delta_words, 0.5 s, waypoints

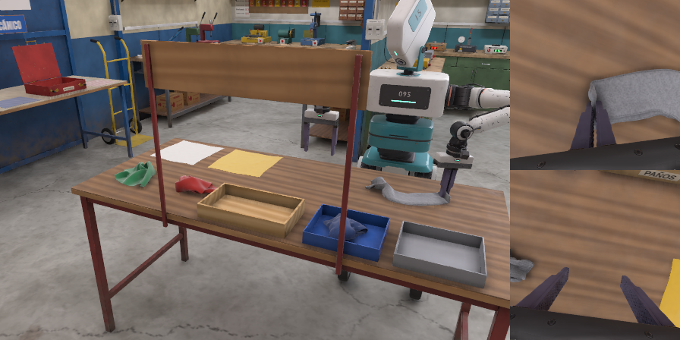R 265 570 1559, 0 100 0, -90 0 43, 102. L 742 701 1413, -7 100 -1, -100 -7 -3, 5. Base. Camera 1523, 0 39 92, 100 0 0

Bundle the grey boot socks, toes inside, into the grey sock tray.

R right 0 L right 126 up 6 near 35 cw 3 tipright 4 close 1 B500500500
